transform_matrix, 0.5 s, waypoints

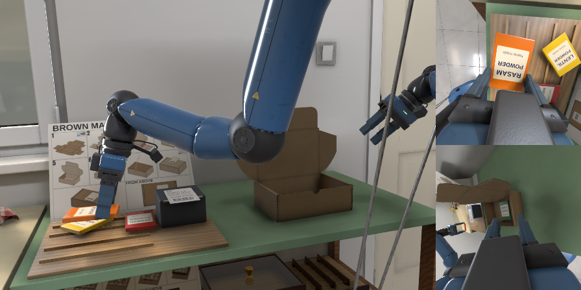R 477 -197 203, 40 60 -69, 3 -77 -64, 40. L 395 549 111, -1 26 -96, 99 -11 -4, 73. Base. Camera -428 517 376, 95 -27 -17, -28 -96 -4
right matrix: 0.914 0.032 0.405 0.477 -0.237 -0.767 0.596 -0.197 0.329 -0.640 -0.694 0.203; gripper: 0.040
left matrix: 0.118 0.993 -0.006 0.395 0.958 -0.112 0.265 0.549 0.262 -0.038 -0.964 0.111; gripper: 0.073
base: 0.000 0.000 0.000

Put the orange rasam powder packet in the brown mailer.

right matrix: 0.914 0.031 0.404 0.478 -0.237 -0.768 0.595 -0.197 0.328 -0.640 -0.695 0.203
left matrix: 0.520 0.843 0.141 0.432 0.814 -0.538 0.219 0.424 0.261 0.001 -0.965 0.141; gripper: 0.068
